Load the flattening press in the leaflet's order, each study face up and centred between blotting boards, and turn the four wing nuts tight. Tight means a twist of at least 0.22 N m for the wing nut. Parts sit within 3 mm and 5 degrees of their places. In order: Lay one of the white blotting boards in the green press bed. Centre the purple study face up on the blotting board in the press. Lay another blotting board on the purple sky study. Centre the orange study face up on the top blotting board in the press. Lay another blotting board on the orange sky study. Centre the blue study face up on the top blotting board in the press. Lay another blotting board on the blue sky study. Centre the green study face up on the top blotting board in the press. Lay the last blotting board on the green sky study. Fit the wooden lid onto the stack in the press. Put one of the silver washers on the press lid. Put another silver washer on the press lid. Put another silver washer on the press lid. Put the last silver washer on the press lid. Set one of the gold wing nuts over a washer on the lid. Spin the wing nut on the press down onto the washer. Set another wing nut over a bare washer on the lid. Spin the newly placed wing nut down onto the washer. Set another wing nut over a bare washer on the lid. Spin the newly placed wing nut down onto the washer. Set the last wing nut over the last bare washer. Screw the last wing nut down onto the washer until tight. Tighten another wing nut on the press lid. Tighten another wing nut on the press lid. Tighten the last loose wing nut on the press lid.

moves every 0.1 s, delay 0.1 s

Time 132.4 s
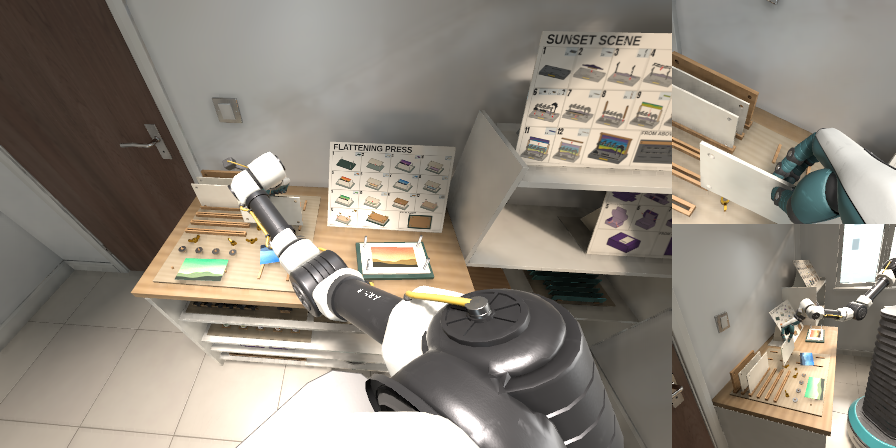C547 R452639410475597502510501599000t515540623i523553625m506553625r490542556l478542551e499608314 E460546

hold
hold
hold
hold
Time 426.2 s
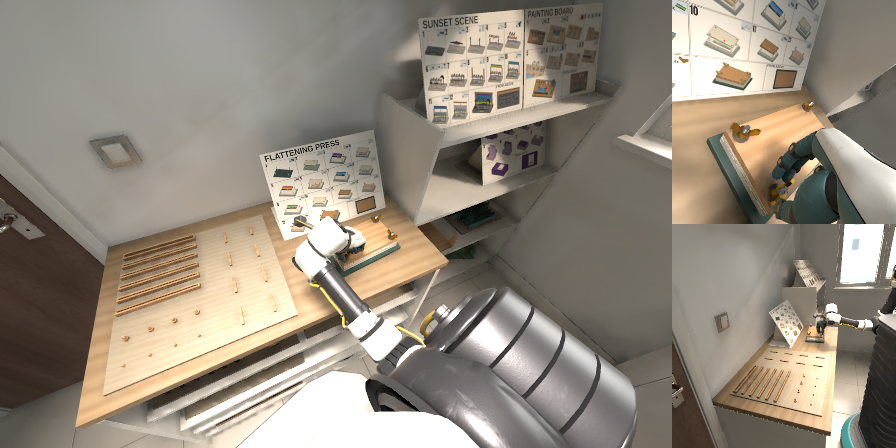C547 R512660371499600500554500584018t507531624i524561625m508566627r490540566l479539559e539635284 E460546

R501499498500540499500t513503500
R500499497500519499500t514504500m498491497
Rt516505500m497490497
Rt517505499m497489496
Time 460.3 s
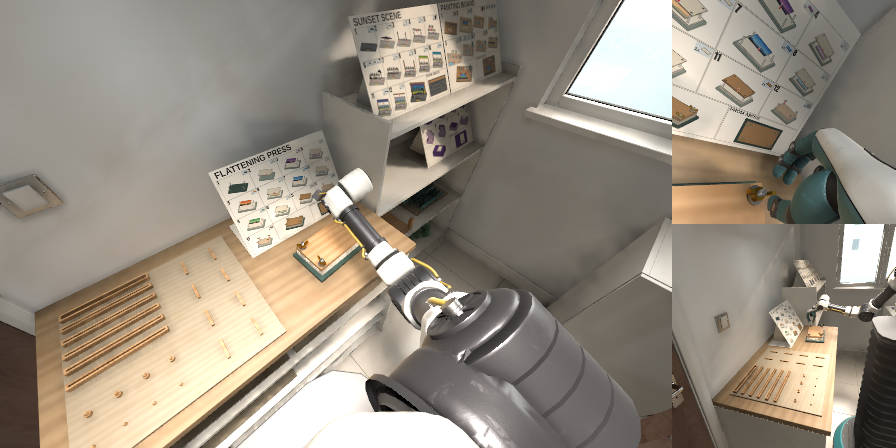C547 R512654414507599509478493597019t515530624i524564625m506564625r490540566l479539560e546620313 E460546

R497513496
R499509498500504501500t500501500i500499500
R500504499500521505500t501508498i499497499m500497499r500500499l500500499
R500500500501539510500t500503500i500497500m500497500r500501500l501500500
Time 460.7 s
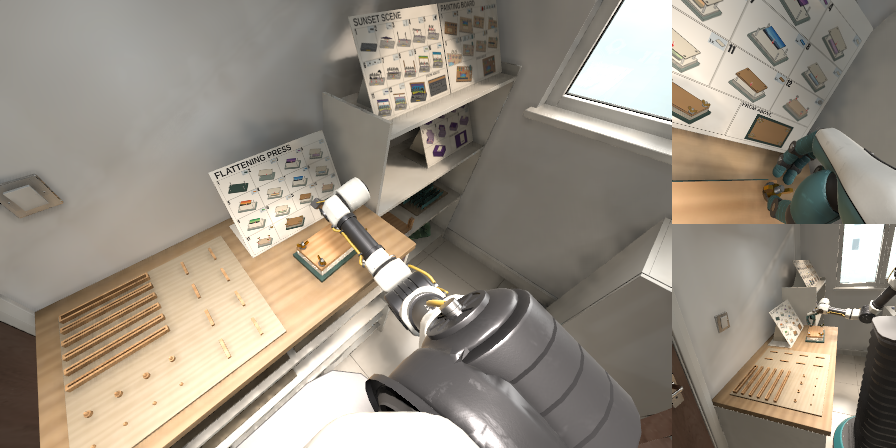C547 R510659413506599509478492597019t515530624i524564625m506564625r490540566l479539560e544622311 E460546

R501497500501551514500t501510497i499497499m500496499r500500499l500500499
R501497499502552514500t502519494i499493498m499492497r500500497l500500497
R501498499501536509500t504522492i499492497m499489495l501500497
Rt508519493i499495498r500500497l501501497
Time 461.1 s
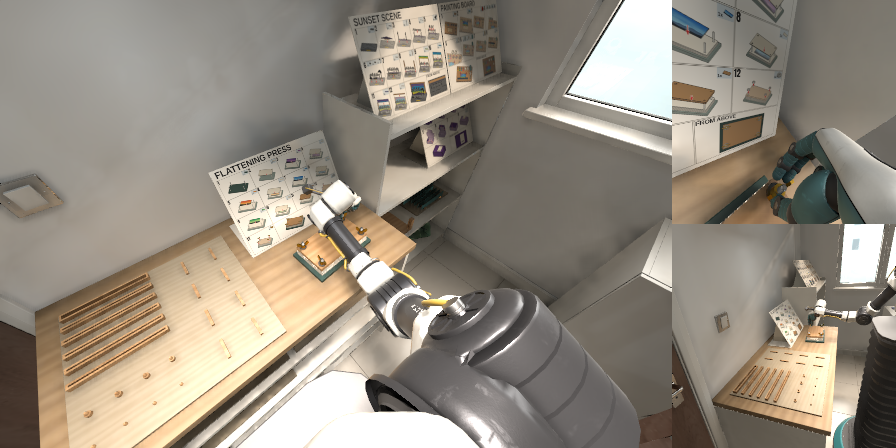C547 R510660414495599510533492594014t512533624i523560624m507564625r490540565l479539559e534622311 E460546

Rt509518494m498487495r500500497l501501498
Rt509515496i500501501m498489496l500500498
R503499498500503500500t509513497r500500497l500500498
R503499498500519504500t509512497i501502501m498490497l500500498
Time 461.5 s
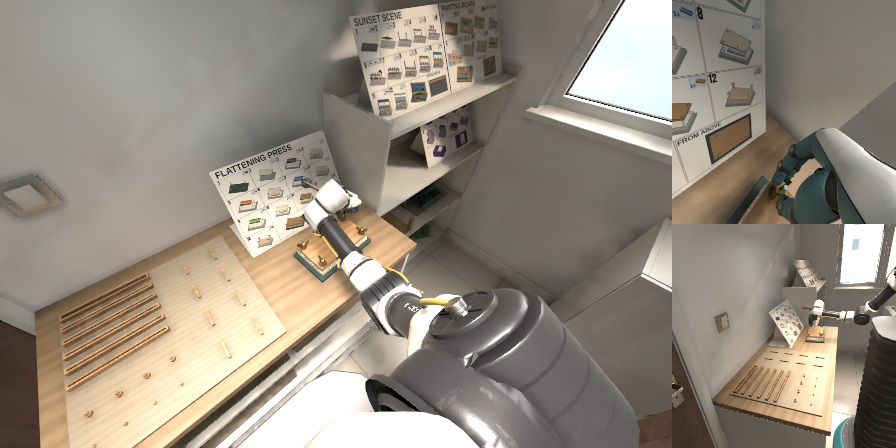C547 R510659414492599512553494585009t507535623i522554622m508565626r490540561l479540555e532622312 E460546

R504499498500536509500t509510498i501502501m498491497r500501497l500501498
R504499498500531508500t510508498i501502501m497491497l500501498
R504500496500516503500t513505500i500502501m497492498
R504500495499505500500t515503501i500502501r499502500l500501500
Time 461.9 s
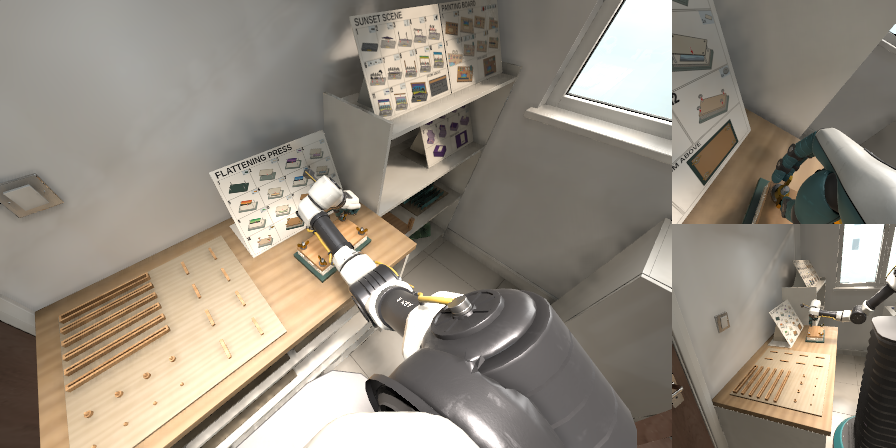C547 R511659414488598517577499564011t500535622i523556624m510566626r490541558l479541552e526619314 E460546

Rt515502502i500503501m496493498r499501501l500500501
Rt514502502m497493498
R504500495498494498500t515501501i500503500m496495498r500500502l500500502
R503500495498484495500t513497501i500505500m496498498r500500504l500499502
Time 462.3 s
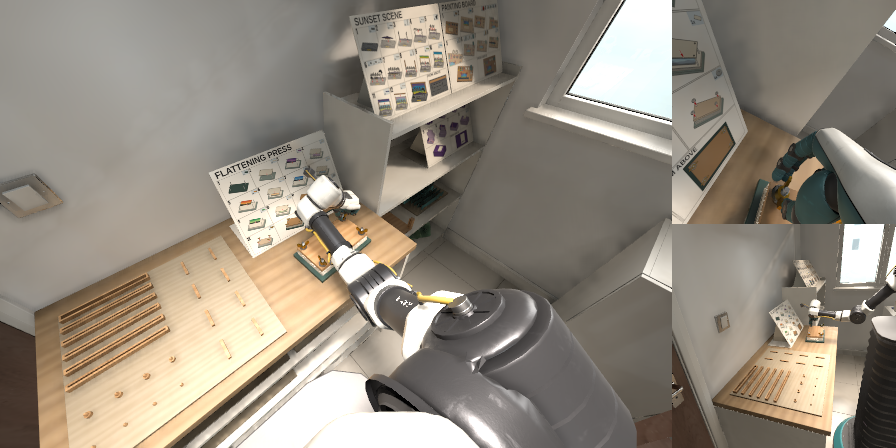C547 R510659414488598517579499562014t500533622i523559625m510566627r490542558l478541553e526619314 E460546

R502500495498469491500t513495502i501506501m496500499r500499503l501498505
R502500495498457487500t512495502m497500499r500500502l500499503
R501499496498450486500t511495502m497500499r500500502l500500503
R500498497499450486500t510497501i500501500r500500502
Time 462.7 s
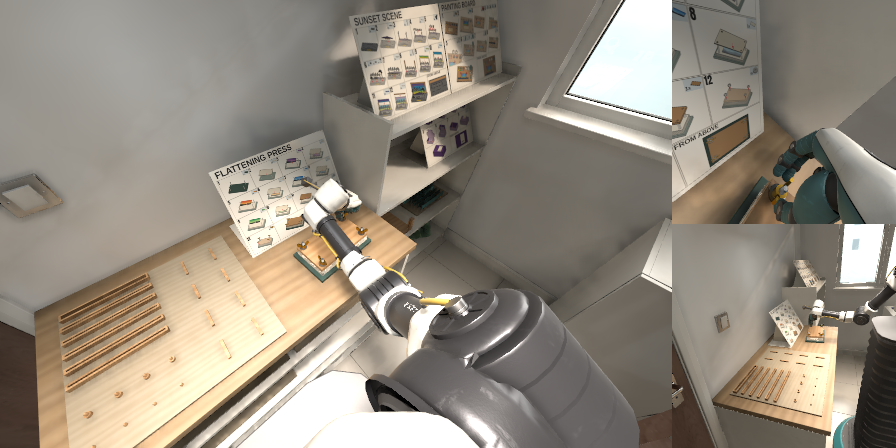C547 R511659414492599512555494583020t507530623i524565625m508567626r490541562l479539556e533622311 E460546

R500491498500460489500t504499500r500500502l501500502
R499483498500475494500t500496500i500504500m499503500r500500502
R500470497500487497500t497485500i500516500m500515500
R503461493t498483500i500518500m501517500r500499501
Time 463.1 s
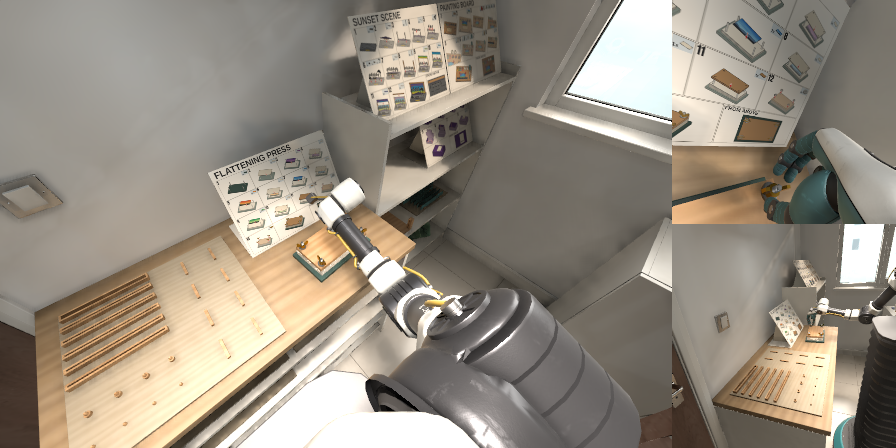C547 R510657413503600509494491599026t517526625i524567626m506567625r490541564l479539559e542622311 E460546

R510457486m501513500r500499501
R516460480
R518469478
R515480481
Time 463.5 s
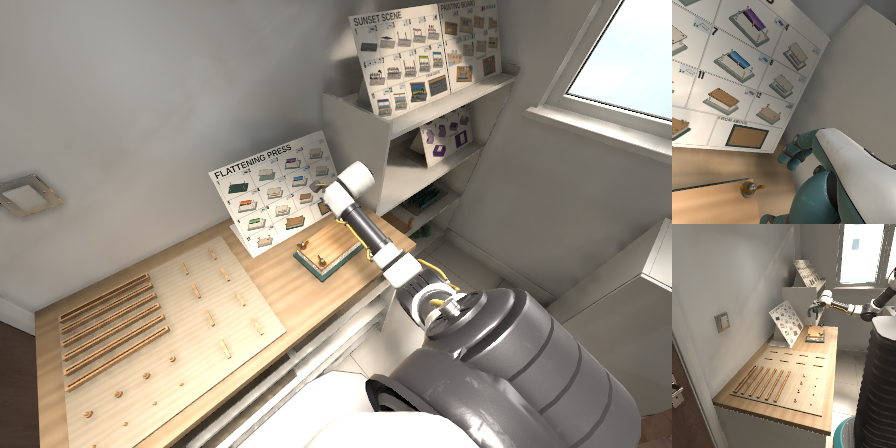C547 R514642408504599509490491599060t515510625i524585626m506584625r490540566l479539559e553620312 E460546

R509491488
R502496495
R499498499
hold
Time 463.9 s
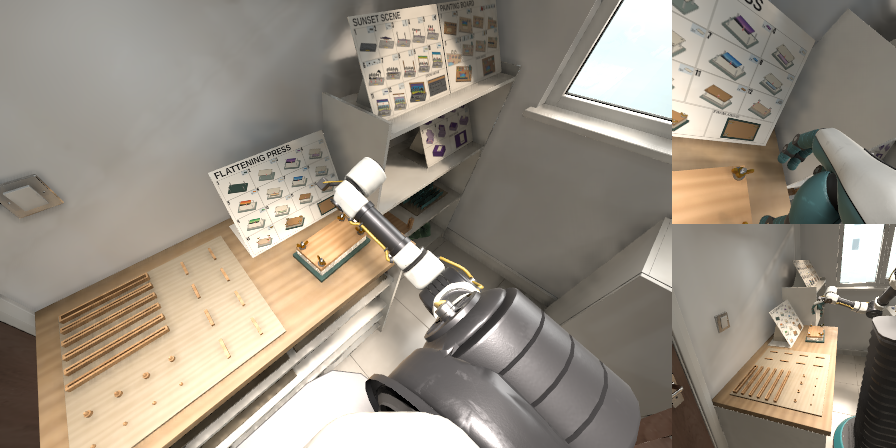C547 R518637404504600509490491599061t515509625i524585626m506585625r490540566l479539559e561617311 E460546

hold
hold
hold
hold
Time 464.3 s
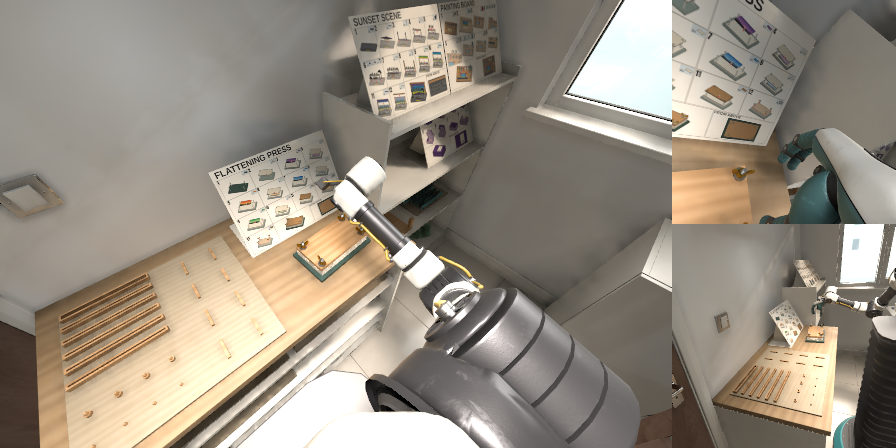C547 R518637404504600509490492599061t515509625i524585626m506585625r490540566l479539559e561617311 E460546

hold
hold
hold
hold
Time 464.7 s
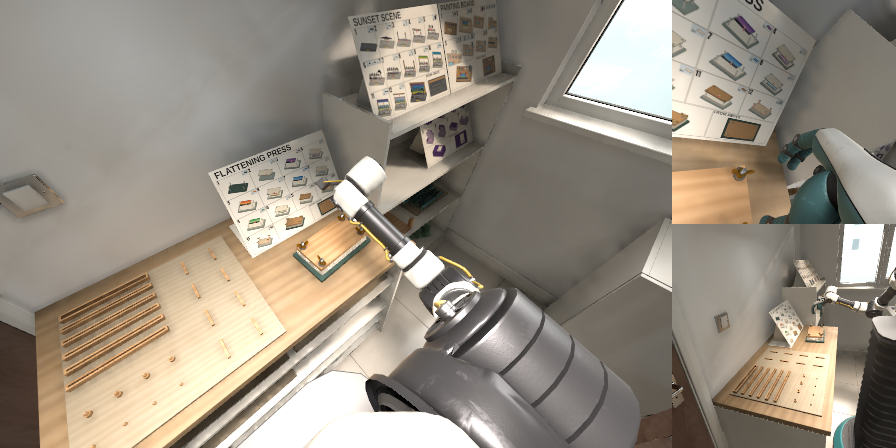C547 R518637404504600509490492599061t515509625i524585626m506585625r490540566l479539559e561617311 E460546

hold
hold
hold
hold
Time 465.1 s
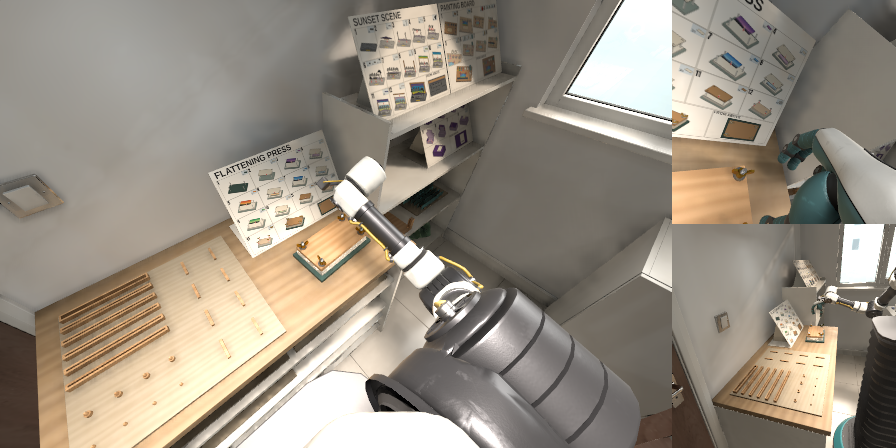C547 R518637404504600509490491599061t515509625i524585626m506585625r490540566l479539559e561617311 E460546

done
